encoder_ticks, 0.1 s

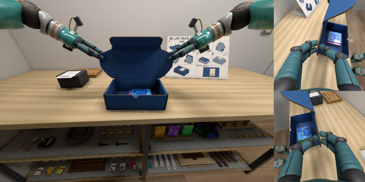R joints 69 49 -47 59 121 -67 23, 622 -153 176, 18 80 -58, 97 -23 -1, 0, tips 0 -10 146, 12 7 147, -12 9 147. L joints 68 48 -43 57 118 -70 22, 623 158 180, 17 -80 -57, -98 -21 0, 1, tips 0 7 146, 12 -10 147, -12 -14 147. Torso joints 486. Base. Head 0 30. Camera 199 0 248, 87 0 -50, 0 -100 0
2829,2606,1518,2717,3421,1286,2312,0,0,-10,146,12,7,147,-12,9,147,2821,2593,1562,2701,3391,1252,2304,1,0,7,146,12,-10,147,-12,-14,147,486,0,0,2048,2047,2386

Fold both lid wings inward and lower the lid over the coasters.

2829,2606,1517,2718,3421,1287,2312,0,0,0,141,12,-1,143,-12,-3,143,2820,2593,1562,2701,3391,1252,2304,0,0,-3,141,12,-3,144,-12,-5,143,486,0,0,2048,2047,2386
